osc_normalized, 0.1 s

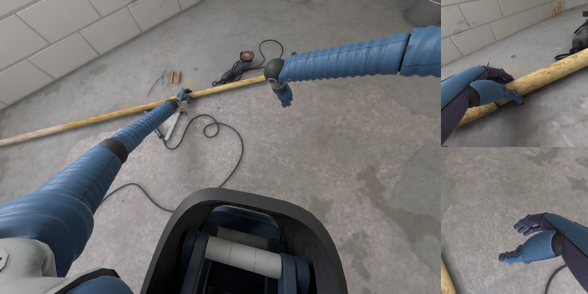R 869 -81 267, 63 12 -77, -50 -69 -52, 72, tips 17 28 147, 23 114 141, 6 115 142, -11 115 137. L 926 489 11, 35 -35 -87, -89 -40 -20, 30, tips 17 -49 141, 23 -98 142, 5 -91 144, -11 -107 138. Camera 283 23 958, 31 18 -93, 21 -97 -12

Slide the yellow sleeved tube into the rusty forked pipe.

[0.000, 0.000, 0.000, 0.000, 0.000, 0.000, -0.23, 0.000, 0.000, 0.000, 0.000, 0.000, 0.000, 0.000, 0.000, 0.000, 0.000, 0.000, 0.000, -0.006, 0.015, 0.000, 0.000, 0.000, 0.000, 0.74, 0.000, 0.000, 0.000, 0.000, 0.000, 0.000, 0.000, 0.000, 0.000, 0.000, 0.000, 0.000]
